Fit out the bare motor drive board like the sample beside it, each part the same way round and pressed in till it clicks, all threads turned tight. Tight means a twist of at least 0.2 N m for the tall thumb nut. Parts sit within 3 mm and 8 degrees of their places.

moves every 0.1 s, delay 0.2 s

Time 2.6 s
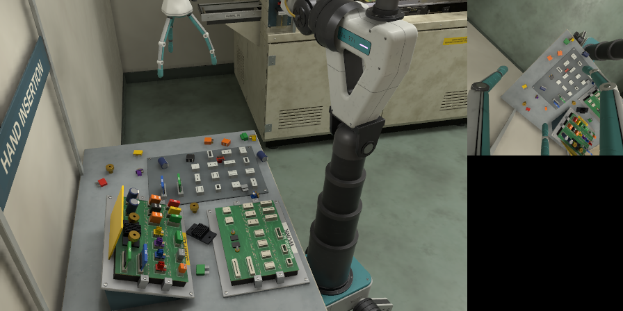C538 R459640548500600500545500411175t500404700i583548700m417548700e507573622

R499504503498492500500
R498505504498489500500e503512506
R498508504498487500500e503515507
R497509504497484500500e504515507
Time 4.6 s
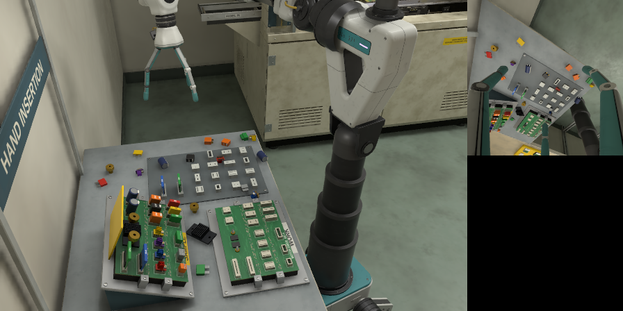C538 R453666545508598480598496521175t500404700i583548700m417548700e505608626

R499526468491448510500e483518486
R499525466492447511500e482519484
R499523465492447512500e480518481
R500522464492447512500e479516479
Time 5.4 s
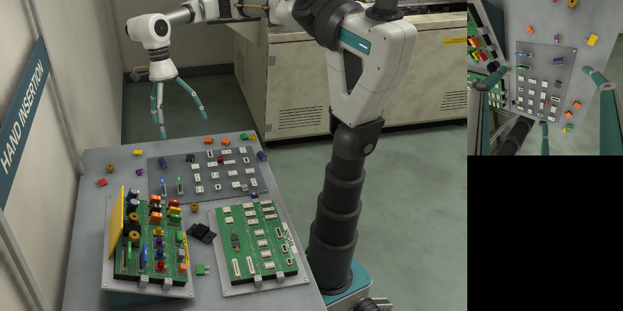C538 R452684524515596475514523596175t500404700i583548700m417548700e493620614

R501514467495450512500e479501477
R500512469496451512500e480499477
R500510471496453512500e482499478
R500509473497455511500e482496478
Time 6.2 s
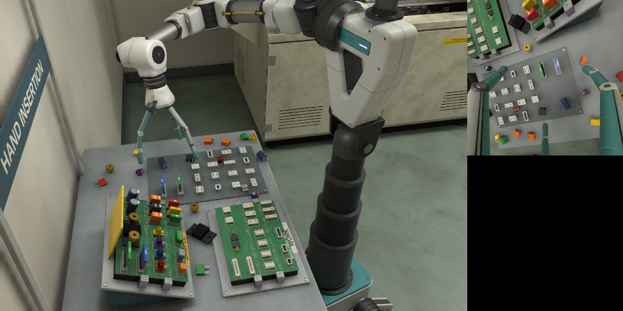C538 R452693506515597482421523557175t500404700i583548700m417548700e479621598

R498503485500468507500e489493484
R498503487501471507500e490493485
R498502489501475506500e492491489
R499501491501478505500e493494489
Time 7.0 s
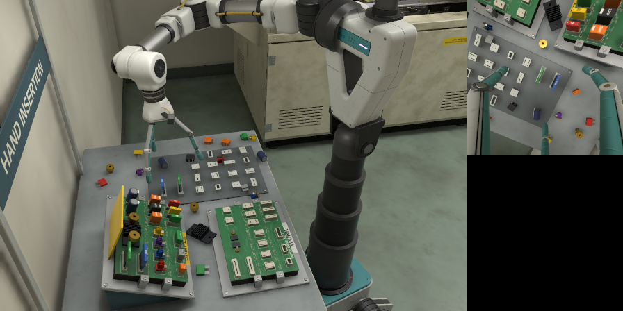C538 R449696497508599491401507489175t500404700i583548700m417548700e471617587

hold
hold
hold
hold
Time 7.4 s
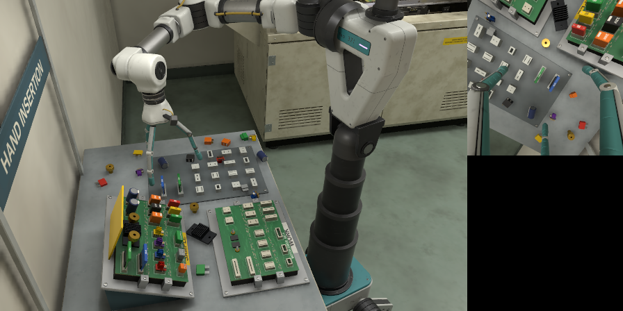C538 R449696496507599492402505479175t500404700i583548700m417548700e470616586

hold
hold
R503498499
hold
R503498499
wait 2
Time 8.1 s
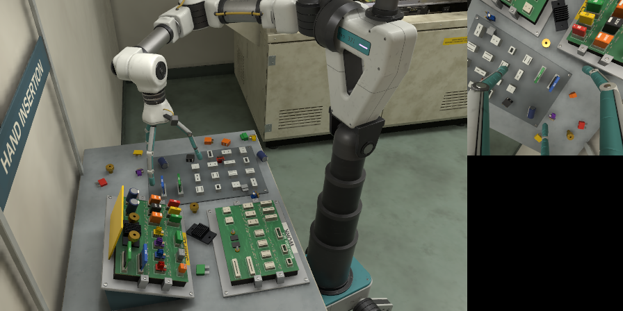C538 R449696496507599492402505479175t500404700i583548700m417548700e470616586

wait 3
R503486491
R505474479500499500500
R508464460500498500500
R511461443
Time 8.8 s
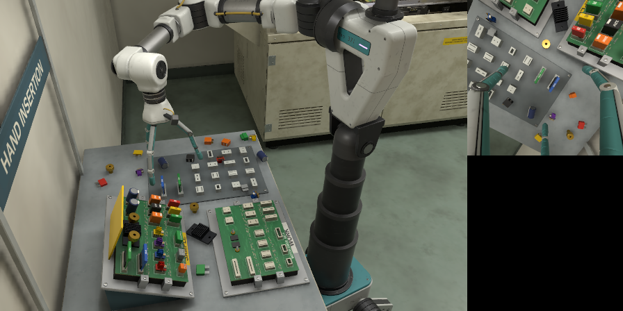C538 R449694495507599492402505479175t500404700i583548700m417548700e470616585

R513460432501497501500e479487443
R514459427501497501500e480484434
R514459426501497501500e484483433
R515460427501497501500e488481430
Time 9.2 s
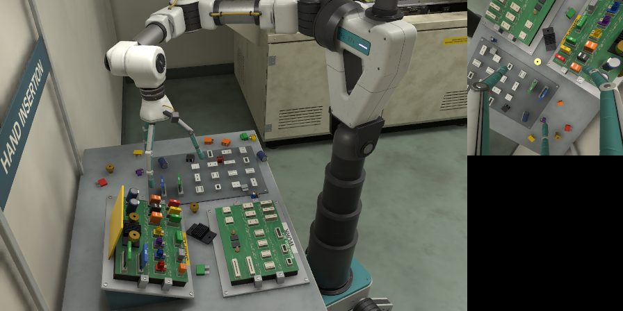C538 R452683478507600493403505477175t500404700i583548700m417548700e465613572

R514460427501497501500
R514461429
R513463434500497501500
R512469442
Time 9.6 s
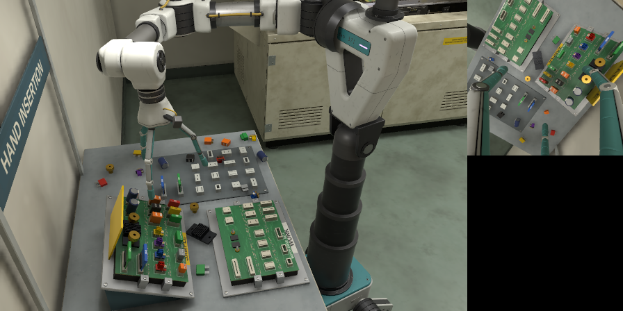C538 R456672457506600494404505474175t500404700i583548700m417548700e460606549

R509483457500498501500
R507497471
R504503485
hold
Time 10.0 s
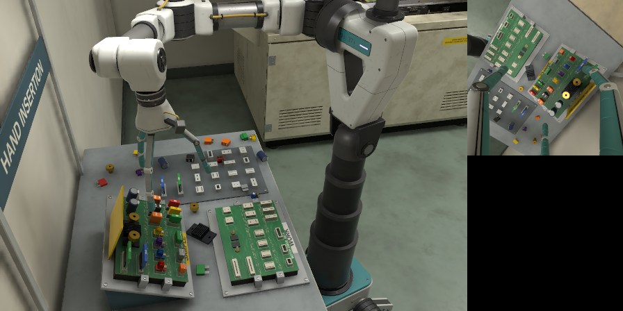C538 R459662438506600495404504471175t500404700i583548700m417548700e461601529

hold
hold
hold
hold
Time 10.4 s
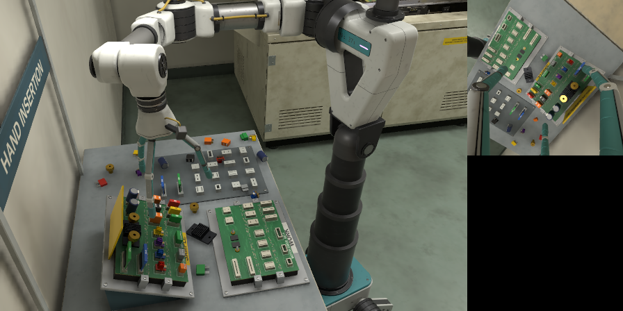C538 R460663434506600495404504471175t500404700i583548700m417548700e462601526

hold
R513512502500502500500
R525526504500505500500
R540542507500508500500
R548551509500511500500
R553556510500512500500
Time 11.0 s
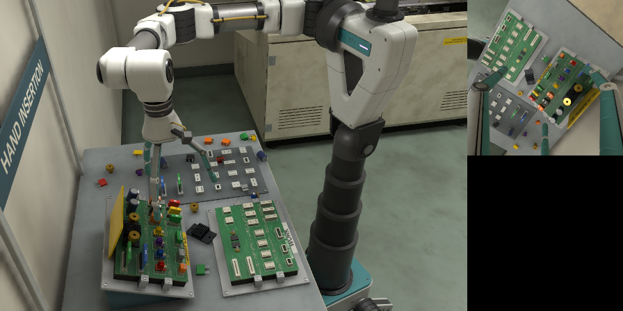C538 R464667435505600495404504474175t500404700i583548700m417548700e462603527

R555558510500512500500
R552555510500511500500
R547549509500510500500
R539540507500508500500
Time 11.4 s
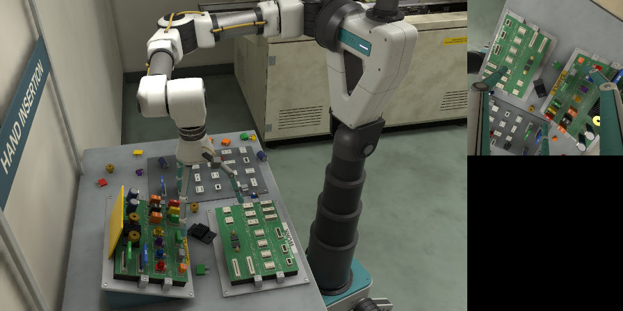C538 R480685438504600494401503486175t500404700i583548700m417548700e462612530

R531531506500506500500
R520520503500504499500
R511510502
hold
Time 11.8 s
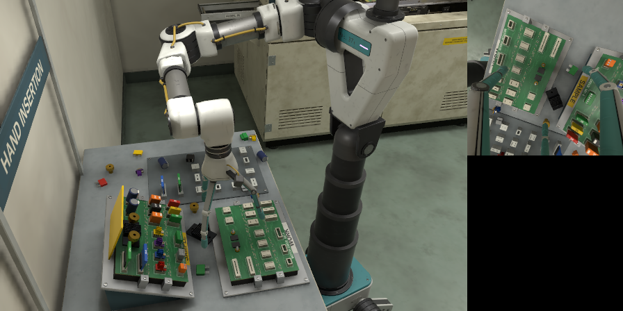C538 R492698441504600494400503495175t500404700i583548700m417548700e463620530

hold
hold
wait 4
R504500516500502501500
R507501534499504500500
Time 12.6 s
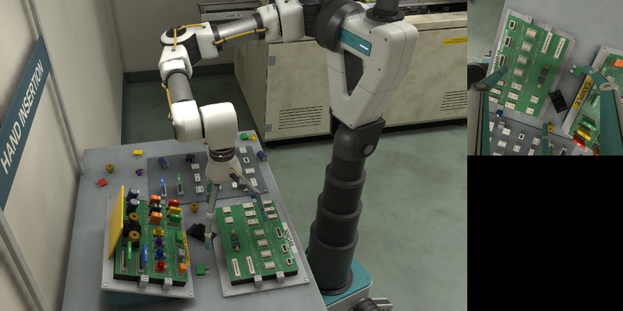C538 R493700441504600494400504496175t500404700i583548700m417548700e463622530

R511503555499506500500
R513503569499507499500
R515503576499507499500
R515503577499508499500
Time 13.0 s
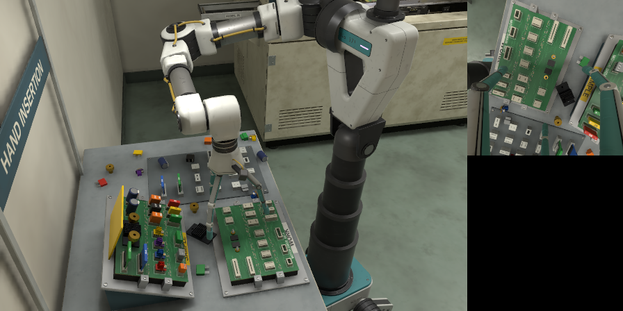C538 R495701452504600493400504501175t500404700i583548700m417548700e462622538

R515504572499507499500
R514503565499507499500
R512502553500505500500e515492559
R510501541500504500500
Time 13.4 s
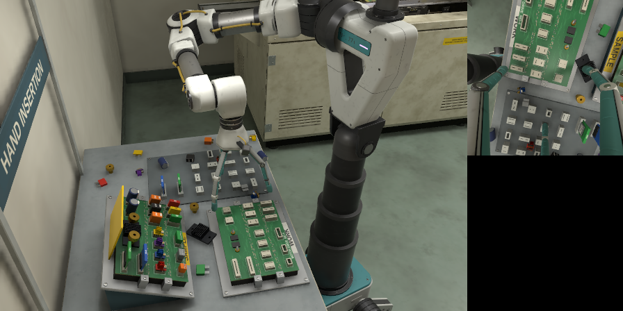C538 R499702476504599490401505509175t500404700i583548700m417548700e464622563

R507501526
hold
R502500504501501499500
hold
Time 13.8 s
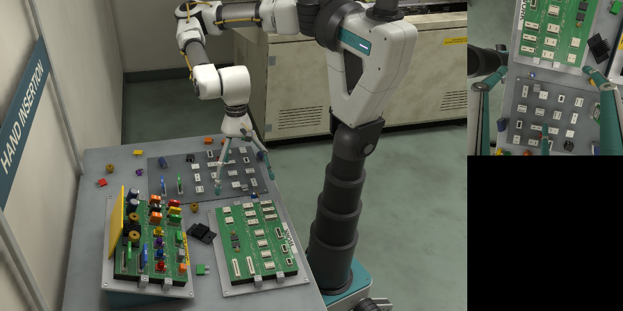C538 R501703490504599489401505513175t500404700i583548700m417548700e468620578

hold
hold
hold
hold
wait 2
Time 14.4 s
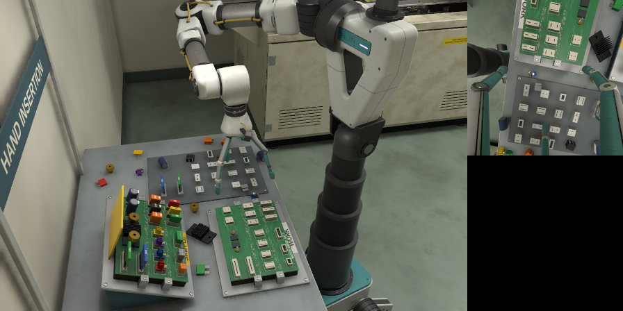C538 R501703490505599490401506514175t500404700i583548700m417548700e468620579

R495499513500496501500
R488499528500491501500
R481499545500486500500
R477499556500483500500
R474499562500481500500
R473499563500480500500
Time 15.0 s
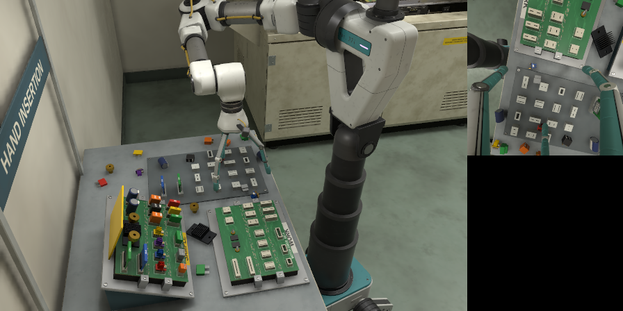C538 R498703497505599490400505506175t500404700i583548700m417548700e472618588

R475499559500481500500
R477499552500483500500
R481499542500486500500
R486498533501489500500
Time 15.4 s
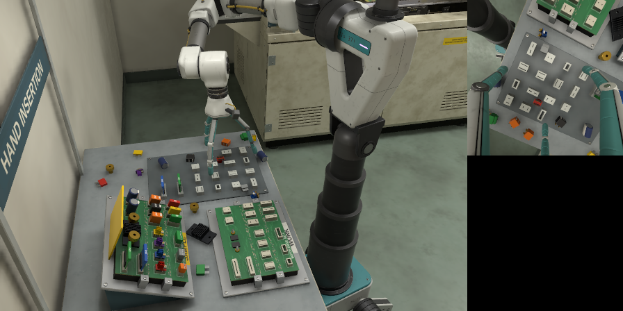C538 R489703517507599491401506485175t500404700i583548700m417548700e486613609

R491498521501493501500
hold
hold
R501499500500499500500
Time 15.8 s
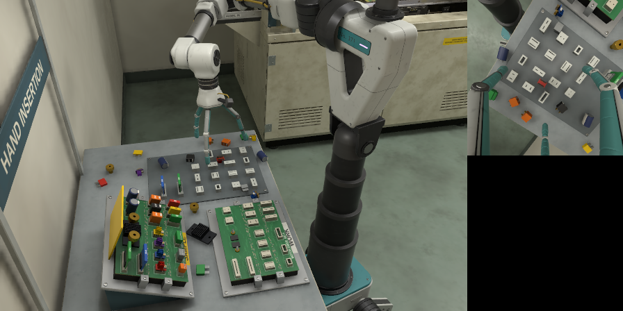C538 R483703529508599492404506472175t500404700i583548700m417548700e495610618

hold
hold
hold
hold
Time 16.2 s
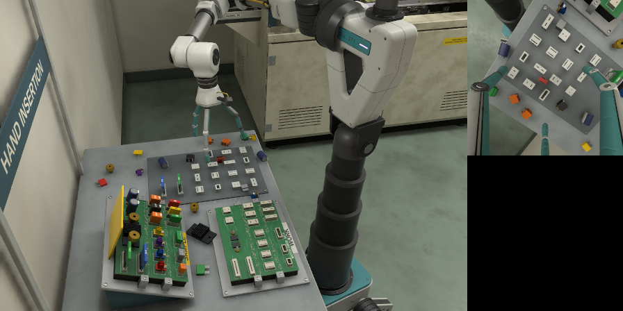C538 R483703530508599492405505471175t500404700i583548700m417548700e496610619

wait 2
R486499497500503500500
R469499495500506500500
R449499493500509500500
R437499491500511501500e481501483
R430499491500513501500
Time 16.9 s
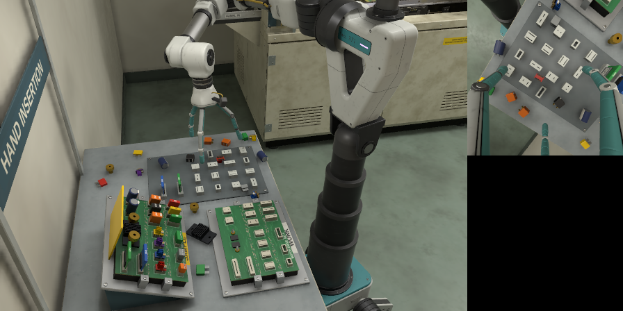C538 R477703529508599492404506474175t500404700i583548700m417548700e495610618

R428499490501514501500
R427498490500514501500
R426498490500514501500
R426498490500513501500
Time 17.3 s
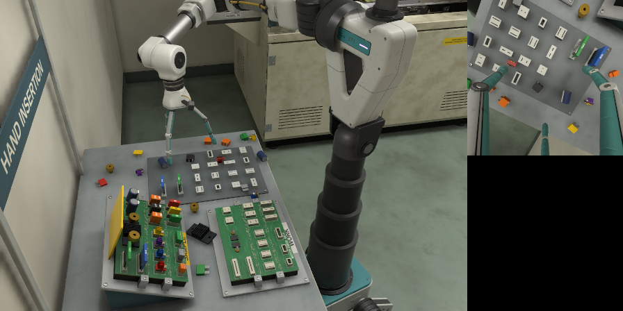C538 R455704526507599492401506488175t500404700i583548700m417548700e488611611

R428498490500513501500
R434499491500512501500e476502467
R441498492500511501500e479503468
R452498493500509501500e483503472
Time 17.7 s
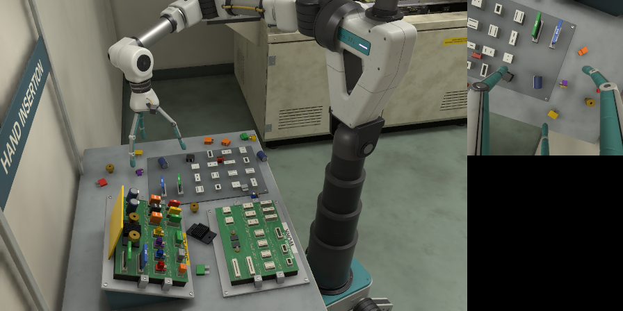C538 R431703523506599491400506502175t500404700i583548700m417548700e479613601

R463498495500507501500e487505477
R477499496500505501500e492504485
Re496501493
hold
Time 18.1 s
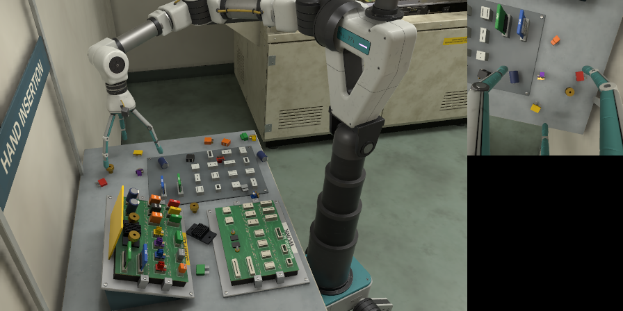C538 R415703520505599490401506512175t500404700i583548700m417548700e473614591

hold
hold
hold
hold
hold
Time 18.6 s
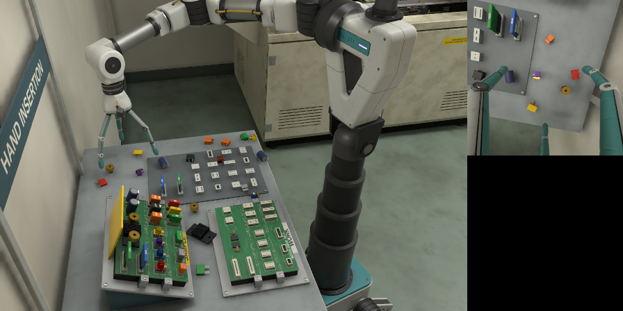C538 R413703520504599490401506514175t500404700i583548700m417548700e472614590

hold
R508487498
R517478495500500499500
R536478489501500498500
R556488483501500496500
R570498478501500495500
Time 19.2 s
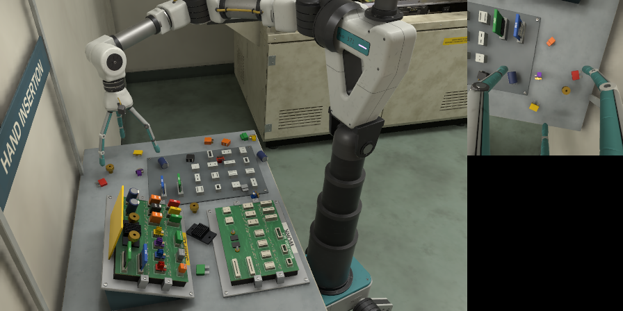C538 R416700519505599490401506514175t500404700i583548700m417548700e472613591

R577502475501499495500
R579504475501499495500
R579504475501499494500
R579505475501500494500
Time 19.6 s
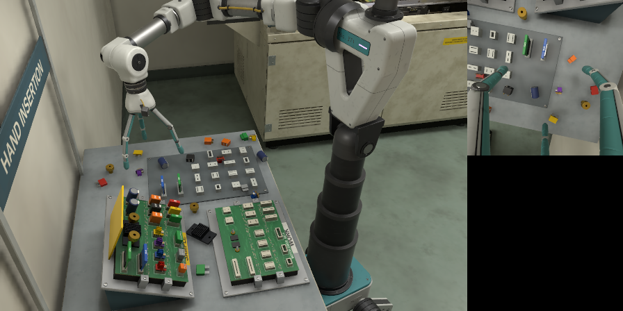C538 R437699513509599491401510514175t500404700i583548700m417548700e475612595

R579504475501500494500e500504500
R579504475500500494500e498504496
R579504476500500494500
R579505475500500494500
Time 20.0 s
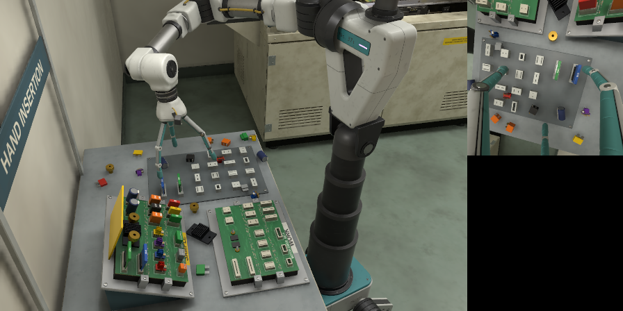C538 R459700506514599492402515514175t500404700i583548700m417548700e475613595

R579505476501499494500
R579505475501499494500
R577504476501499494500
R571504478501500495500e488512472
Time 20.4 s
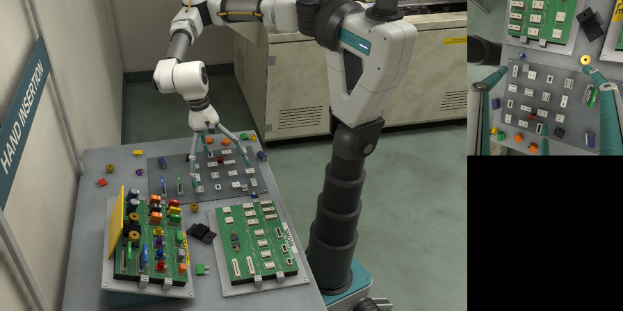C538 R484702499519598493403520514175t500404700i583548700m417548700e473616591

R563503480500500496500
R550504484500500497500
R538506489500500497500
R524505493
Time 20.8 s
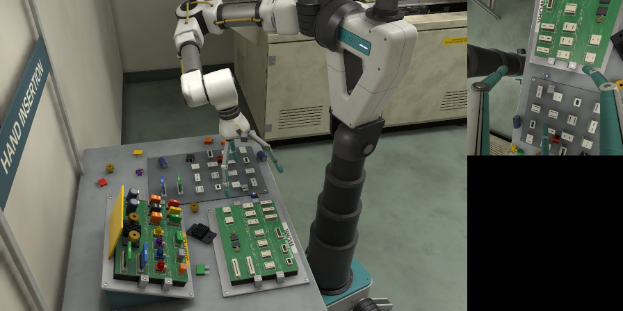C538 R510704491525597494404525513175t500404700i583548700m417548700e469620581

hold
hold
hold
hold
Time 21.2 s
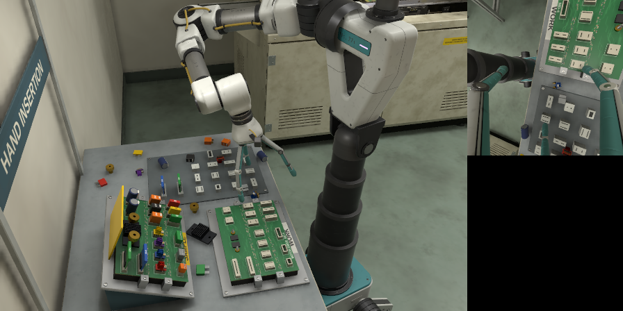C538 R517705489527596494405528513175t500404700i583548700m417548700e467623575

hold
Rt500509504i496498502m504498502
Rt500551514i480490509m519489509
Rt500598511i449476515m548471515
Rt500629488i425464511m571458511
Rt500622459m557466505
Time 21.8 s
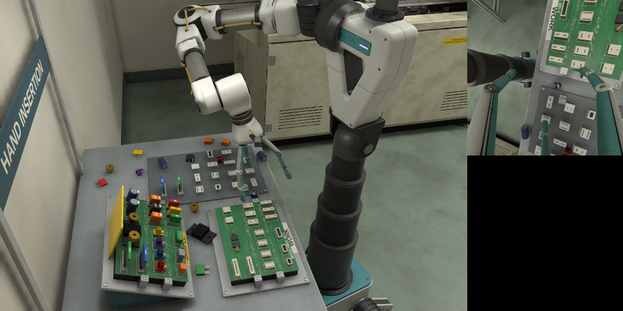C538 R518706489527596494405528513141t500437711i572542705m428542705e467623575

Rt500574463i469485500m530482500
Rt500530480i488494499m511494499
Rt500501499i495497498m504498498
Rt500480514i493493490m504498490
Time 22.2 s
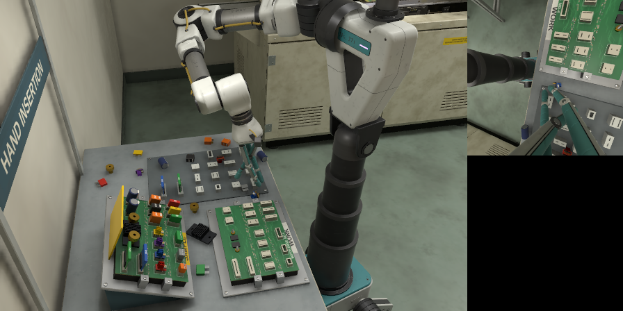C538 R518706489527596494405528513051t500572679i506511714m490504714e467623575

Rt500454522i503496466m500501468
Rt500441520i511500442m496505444
Rt500450510i512501449m491510445
Rt500473503m489510467
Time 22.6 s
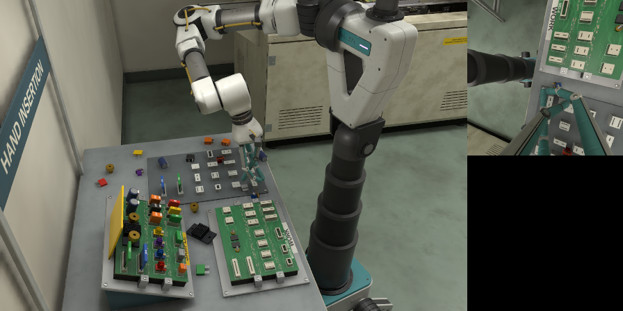C538 R518706489527596494405528513023t500544694i501506693m497497692e467623575

Rt500484503i504504491m497506485
Rt500492500i503502494m498502496
Ri501501494
R501503500i500500495
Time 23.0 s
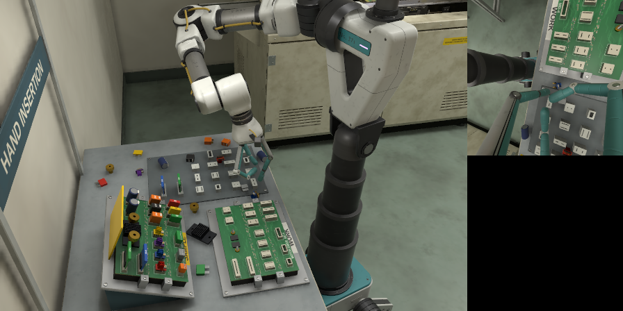C538 R518705489527596494405528513012t500506699i513508652m487507647e467623575

R501509500
R501514500
R502516500
R502514500
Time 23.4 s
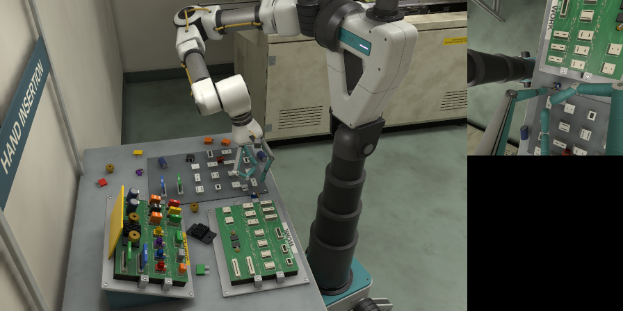C538 R517707489527596494405528513008t500500699i514508646m487508645e467624575

hold
hold
hold
hold
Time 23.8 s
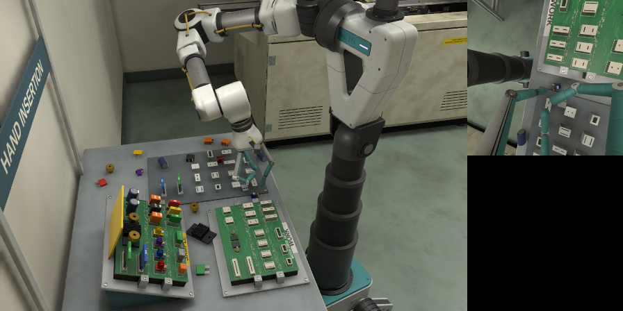C538 R518711489527596494405528513008t500500699i514508646m487508645e468626575

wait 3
R501504499
R501509499
R501514499
R500514500
R500510500
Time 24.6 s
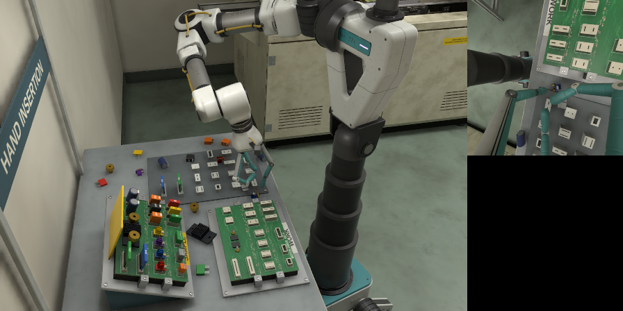C538 R518712489527596494405528513008t500500699i514508646m487508645e468627575

hold
hold
hold
hold
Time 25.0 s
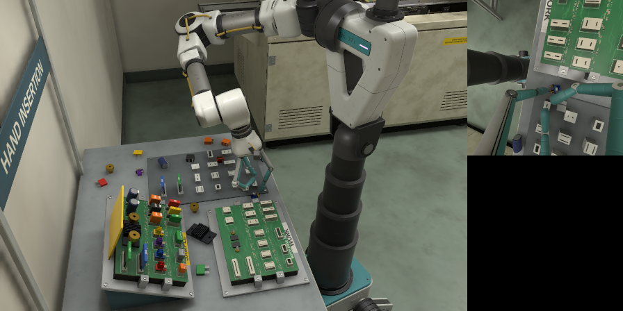C538 R517716489527596494405528513008t500500699i514508646m487508645e469628575

R501501499
R501503499
R501505499
R502505499
R500505500
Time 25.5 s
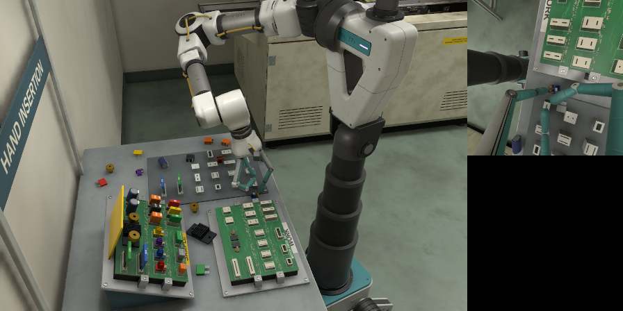C538 R517717489527596494405528513008t500500699i514508646m487508645e469629575

R498503500
R495501500
R494499500
R493499499
